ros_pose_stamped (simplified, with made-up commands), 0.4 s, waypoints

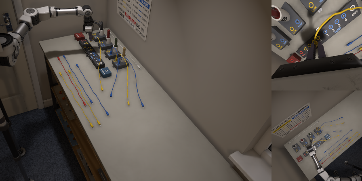R 841 234 980, 9 -5 -99, -48 -88 0, 10. Base. Camera 228 -1294 2047, 42 59 -69, 86 -49 10
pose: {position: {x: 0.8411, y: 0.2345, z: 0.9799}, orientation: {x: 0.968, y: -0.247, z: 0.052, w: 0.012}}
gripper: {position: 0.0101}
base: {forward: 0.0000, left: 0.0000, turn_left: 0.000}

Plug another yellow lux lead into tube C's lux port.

pose: {position: {x: 0.8786, y: 0.2033, z: 0.9795}, orientation: {x: 0.975, y: -0.085, z: 0.202, w: 0.017}}
gripper: {position: 0.0002}
